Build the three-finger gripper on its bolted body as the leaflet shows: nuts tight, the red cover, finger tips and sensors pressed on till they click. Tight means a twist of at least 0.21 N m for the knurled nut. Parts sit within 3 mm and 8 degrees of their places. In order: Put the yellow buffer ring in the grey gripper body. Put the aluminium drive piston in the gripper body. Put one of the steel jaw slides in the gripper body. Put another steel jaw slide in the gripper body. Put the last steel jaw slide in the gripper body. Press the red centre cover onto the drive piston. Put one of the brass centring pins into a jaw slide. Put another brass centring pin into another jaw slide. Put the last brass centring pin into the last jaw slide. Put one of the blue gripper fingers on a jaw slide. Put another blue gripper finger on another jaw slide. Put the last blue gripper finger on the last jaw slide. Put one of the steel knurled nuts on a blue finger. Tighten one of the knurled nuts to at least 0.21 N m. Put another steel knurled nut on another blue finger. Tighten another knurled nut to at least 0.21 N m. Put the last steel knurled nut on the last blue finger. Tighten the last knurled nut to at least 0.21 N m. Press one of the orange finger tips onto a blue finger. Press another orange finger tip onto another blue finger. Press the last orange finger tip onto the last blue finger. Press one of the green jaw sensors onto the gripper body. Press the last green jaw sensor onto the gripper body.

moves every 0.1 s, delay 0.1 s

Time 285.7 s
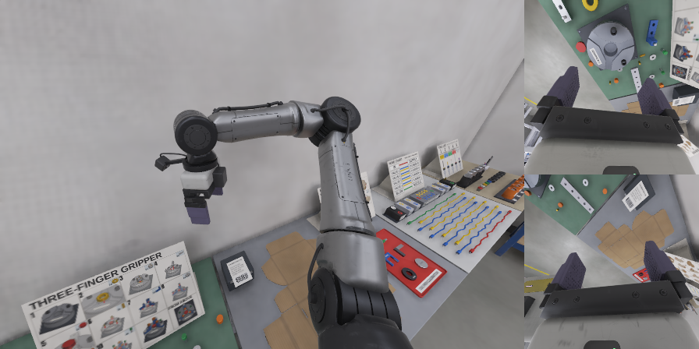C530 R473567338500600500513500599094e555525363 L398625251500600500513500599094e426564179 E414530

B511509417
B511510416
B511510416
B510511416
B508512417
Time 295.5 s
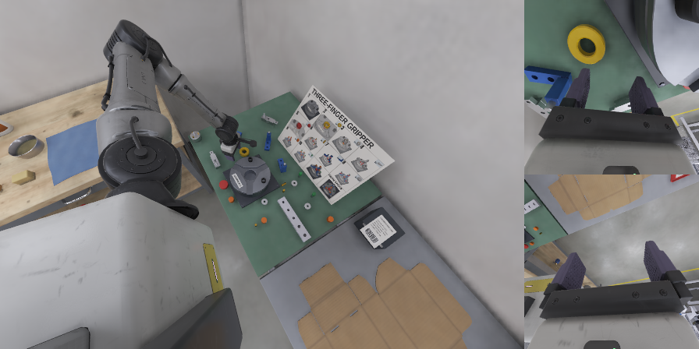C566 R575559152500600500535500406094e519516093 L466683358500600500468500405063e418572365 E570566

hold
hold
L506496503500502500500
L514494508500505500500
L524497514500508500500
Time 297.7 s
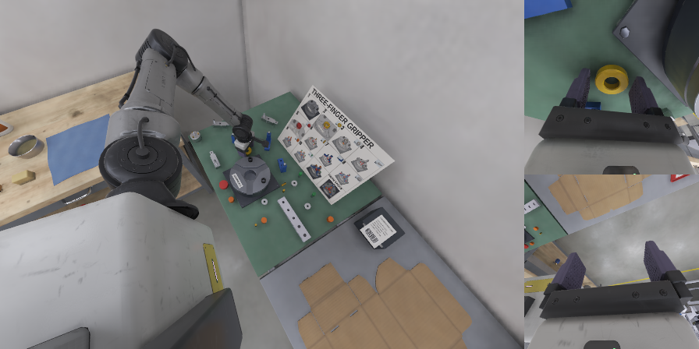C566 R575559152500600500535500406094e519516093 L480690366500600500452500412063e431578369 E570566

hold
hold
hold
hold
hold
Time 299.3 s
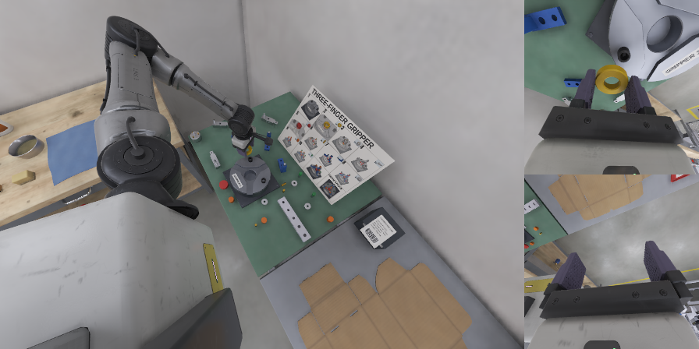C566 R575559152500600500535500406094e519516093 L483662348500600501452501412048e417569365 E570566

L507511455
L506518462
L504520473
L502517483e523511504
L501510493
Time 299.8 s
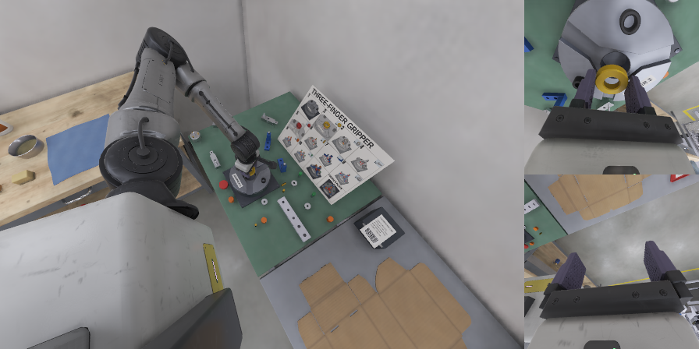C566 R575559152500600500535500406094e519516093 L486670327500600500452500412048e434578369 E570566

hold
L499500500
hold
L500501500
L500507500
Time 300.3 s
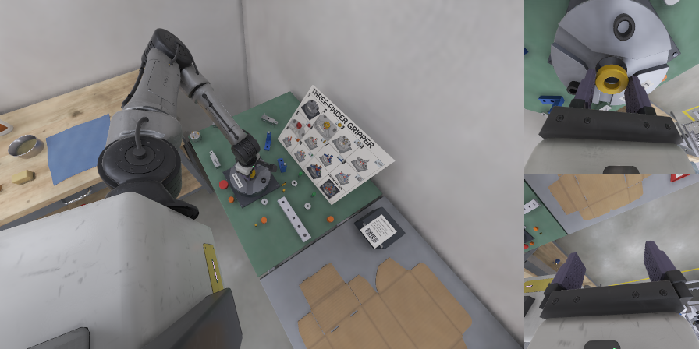C566 R575559152500600500535500406094e519516093 L487671327500600500452500412048e435578369 E570566

L500512500
L500510500
hold
hold
hold
L500500501500500500510
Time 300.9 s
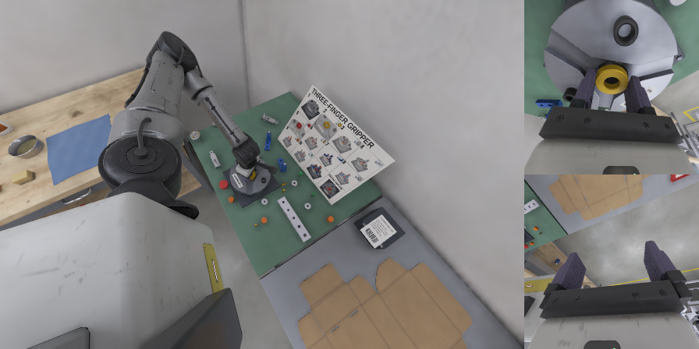C566 R575559152500600500535500406094e518516093 L487674327500600500452500412048e437580370 E570566

hold
L500500500
hold
hold
hold
hold
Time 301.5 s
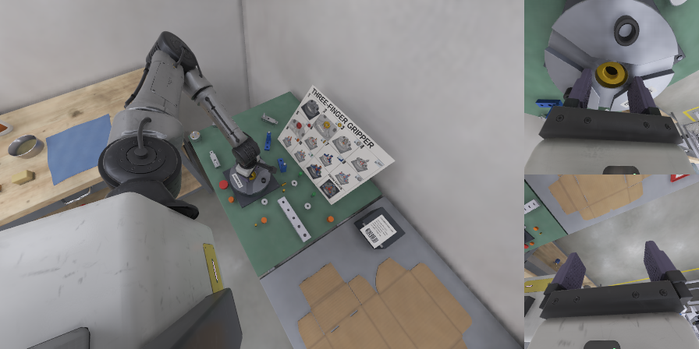C566 R575559152500600500535500406094e518516093 L487674327500600500452500412058e437580370 E570566

hold
hold
L498490501500500500463
L495480504
L483480514
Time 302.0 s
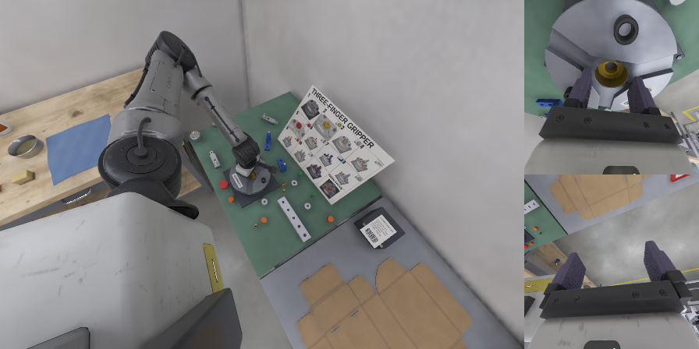C566 R575559152500600500535500406094e518516093 L486671327500600500452500412058e433577369 E570566

L471487524
L464493529
L461498531
L461501532
L460503532e464482481
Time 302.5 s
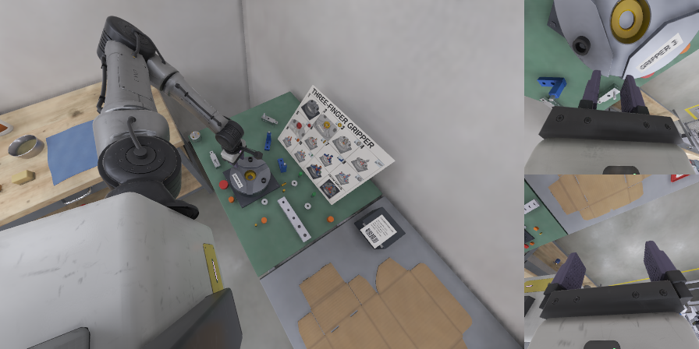C566 R575559152500600500535500406094e519516093 L469666341500600500452500412025e408566361 E570566

L460504532e469485481
L461505531e477486484
L461506532e483486487
L461506532e487489489
L461507532e491490492
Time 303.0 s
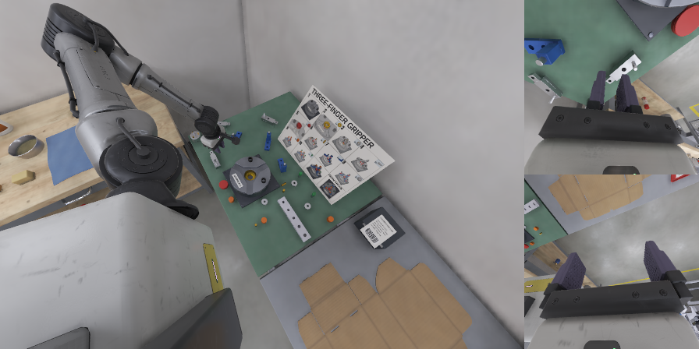C566 R575559152500600500535500406094e519516093 L447669358500600500452500412021e396558352 E570566

L461507531e495491495
L461507532e497493497
L461507532e498497498
L462507530e499500499
L466506528e498504499
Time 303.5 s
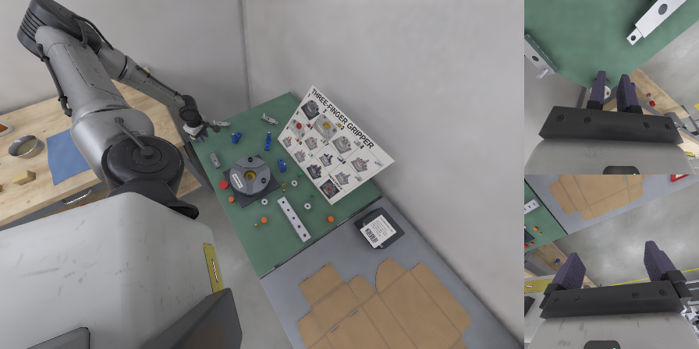C566 R575559152500600500535500406094e519516093 L427673374500600500452500412021e394556350 E570566

L473505522e496507498
L481504516
L490502508
hold
hold
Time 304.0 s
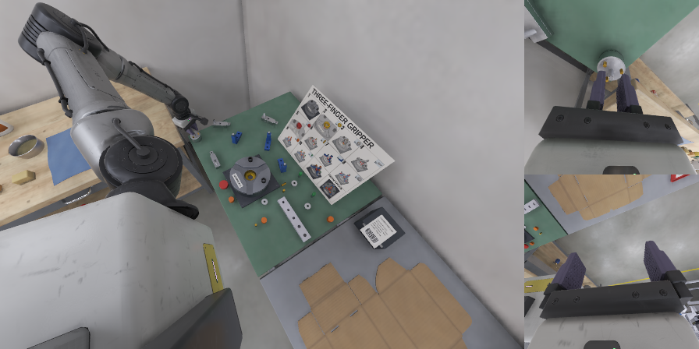C566 R575559152500600500535500406094e519516093 L414675384500600500452500412021e393558350 E570566

hold
L500507500
L500514500
L500513500
L499508500
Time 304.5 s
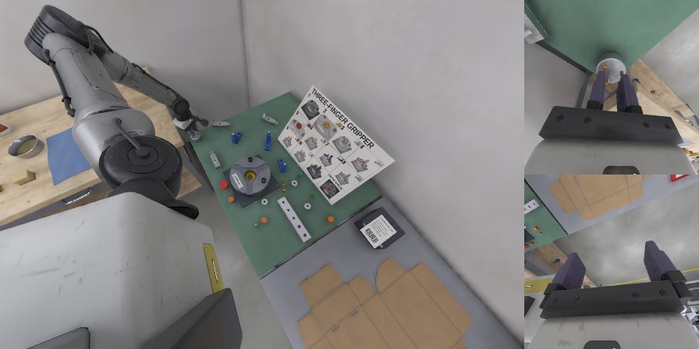C566 R575559152500600500535500406094e519516093 L414678384500600500452500412021e394560351 E570566

hold
hold
hold
L500500500500500501479
hold
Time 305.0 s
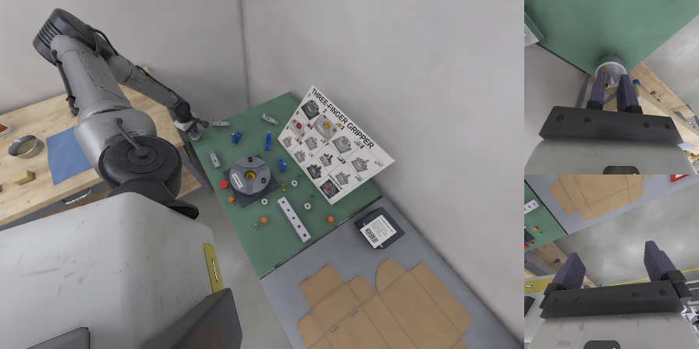C566 R575559152500600500535500406094e519516093 L413680384500600500452500412021e395561352 E570566

L501500500
hold
hold
hold
hold
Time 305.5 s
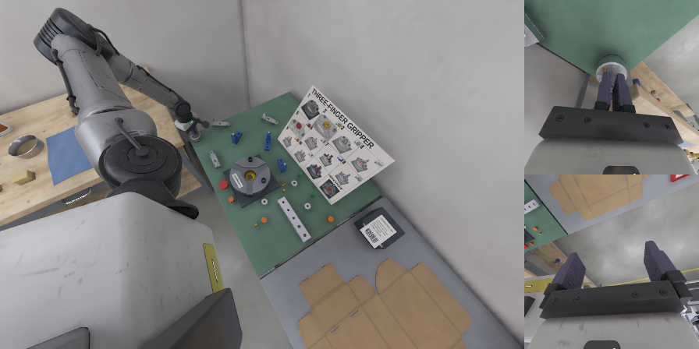C566 R575559152500600500535500406094e519516093 L414680384499600500452500412007e396561352 E570566

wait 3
L502491498
L507481495500499500500
L517477487500498500500
L528479478500497499500
L536482471500496499500e498488496
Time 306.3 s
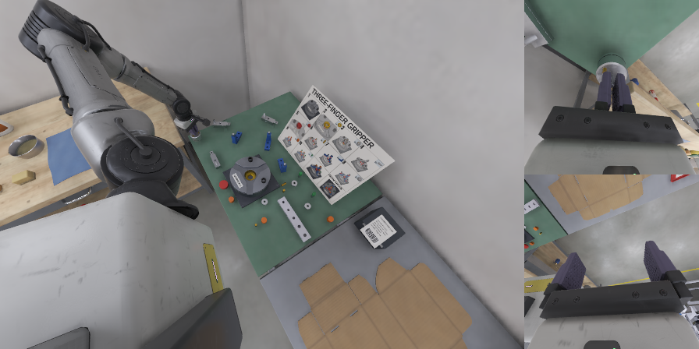C566 R575559152500600500535500406094e519516093 L417674381499600500454500411007e394556350 E570566

L538484469499496500500e498494497
L538485469500496500500e498498498
L539487469500496500500e499503500
L540488468500496499500
L540489468499496499500
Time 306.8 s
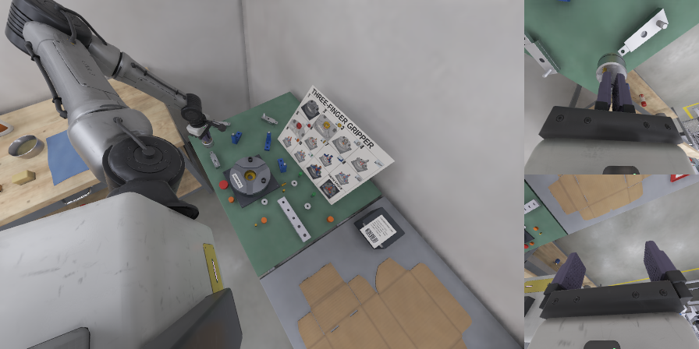C566 R575559152500600500535500406094e519516093 L440665363499600501461500408007e393554349 E570566

L540490469499495500500
L539491468500495500500
L540492467500496500500e516519514
L540493468500496500500e523521517
L540495468500496500500
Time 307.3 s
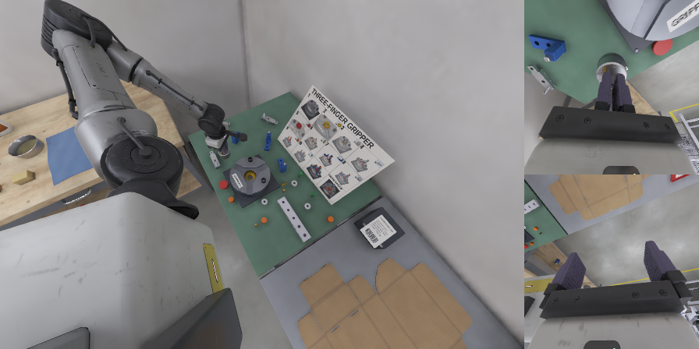C566 R575559152500600500535500406094e519516093 L460660347499600501468500405007e400560355 E570566

L540497468499496499500
L539500469499496499500
L535503471500496500500
L527507478500497500500
L518509485
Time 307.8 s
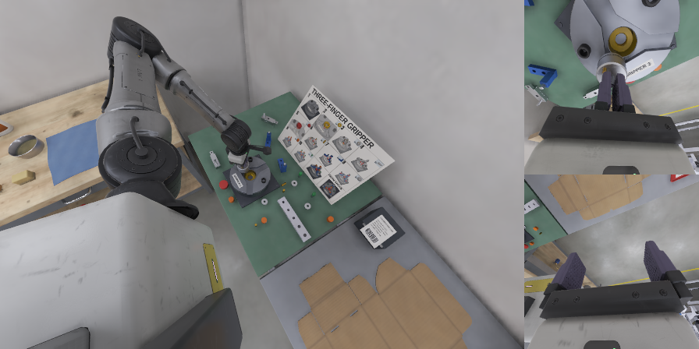C566 R575559152500600500535500406094e519516093 L482659331500600501475500403007e421571366 E570566

L508505493
L502501498
hold
hold
L501506500500499500500
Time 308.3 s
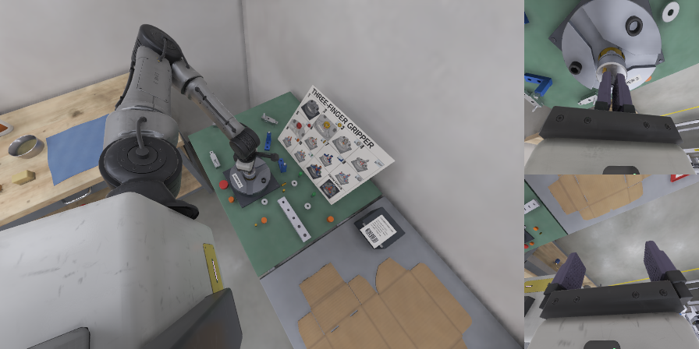C566 R575559152500600500535500406094e519516093 L487662327500600500477500403007e429575368 E570566

L501512500
L501512500
L500510500
L500509500500500501500
L500508500
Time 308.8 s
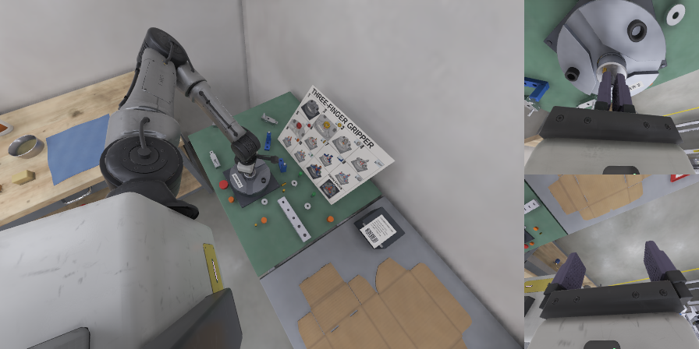C566 R575559152500600500535500406094e519516093 L487668327500600500477500403007e433578369 E570566

L500509500
L500508500
L500505500
hold
hold
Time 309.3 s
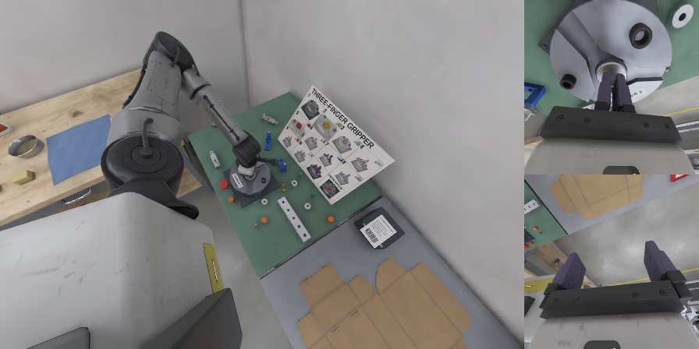C566 R575559152500600500535500406094e519516093 L487671327499600500478500403007e435580369 E570566

L500500501500500500510
hold
hold
hold
hold
hold
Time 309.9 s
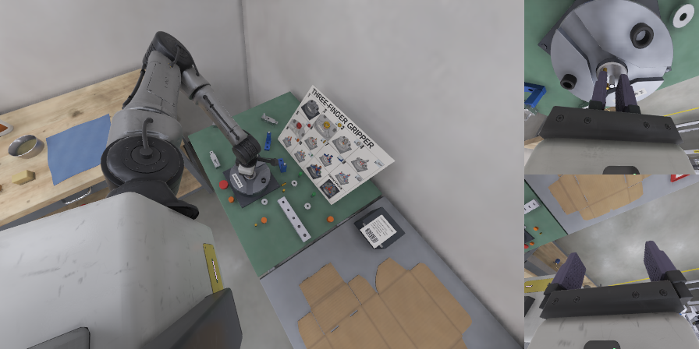C566 R575559152500600500535500406094e519516093 L487671327499600500478500403017e434579369 E570566

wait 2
L501490498500501500524
L503480494500504500500
L509478484500510500500
L516481473500517500500
L522490465500522500500e544513503
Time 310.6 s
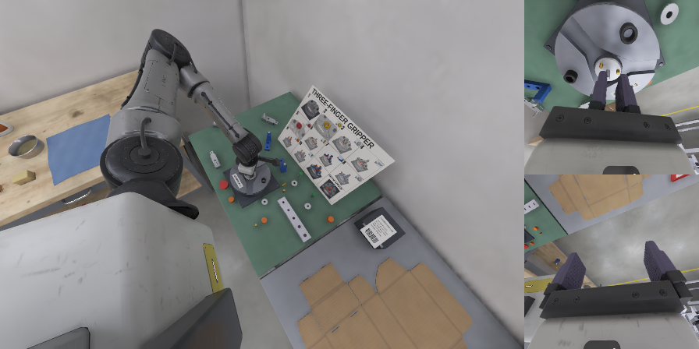C566 R575559152500600500535500406094e519516093 L489665324499600500470500405018e435579369 E570566

L523501462500524500500
L522513463500523500500
L519524466499521500500
L515533473499516500500
L510537482500511500500
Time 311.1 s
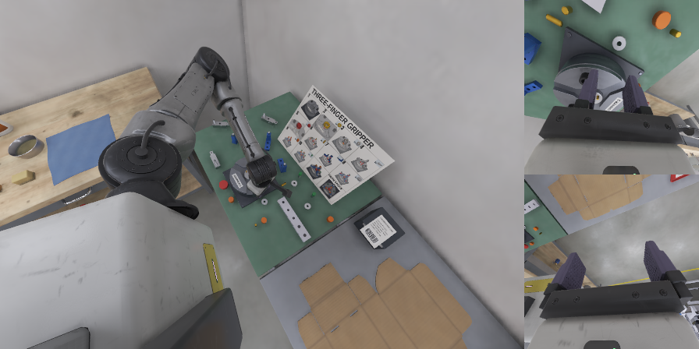C566 R575559152500600500535500406094e519516093 L502670303500600500431500427041e466593367 E570566

L505533490500506500500
L502524496e510511494
L500512500500501499500
hold
L500500500
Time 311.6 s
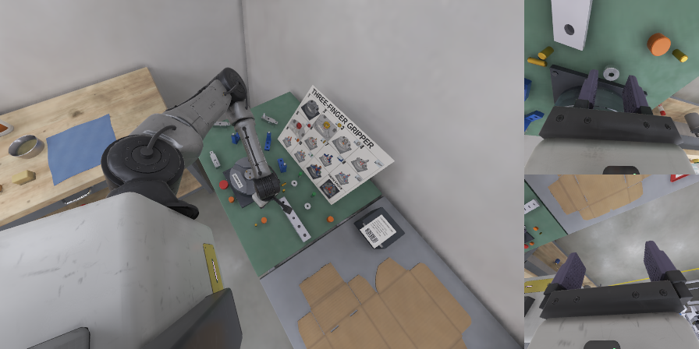C566 R575559152500600500535500406094e519516093 L504683299500600500425500433041e471599364 E570566

L500500500
L500501500
L500506500
L500512499
L500515499
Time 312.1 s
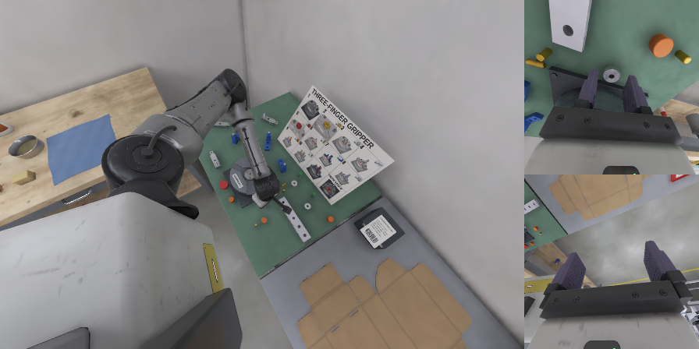C566 R575559152500600500535500406094e519516093 L504685299500600500425500433041e472600364 E570566

L500514500
L500511500
L500507500499500500500
L500504500
hold
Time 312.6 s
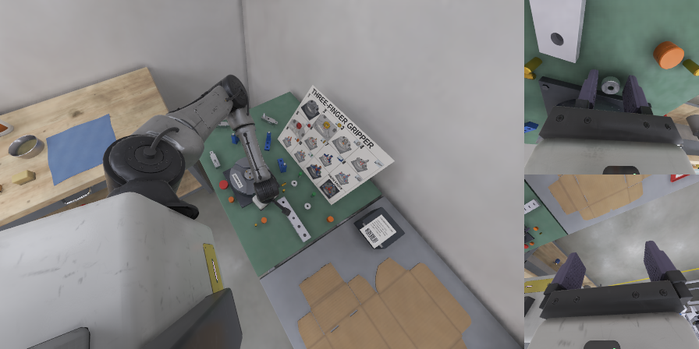C566 R575559152500600500535500406094e519516093 L504691299500600499425500433041e472603362 E570566

L500500500
hold
L500498500
L500493500
L500488500
L500483501
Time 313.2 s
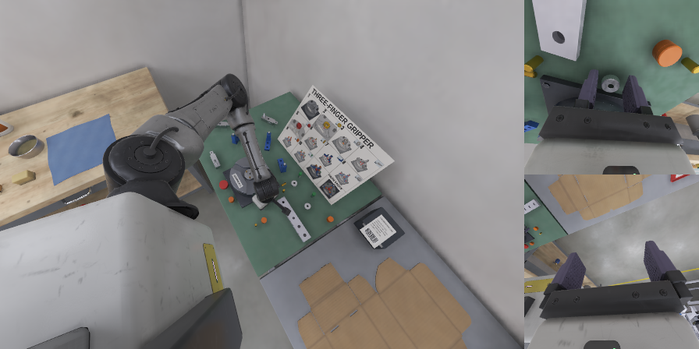C566 R575559152500600500535500406094e519516093 L504689299500600499425500433041e472603363 E570566

L500481501
L500488501
L501496500501500500500
hold
hold
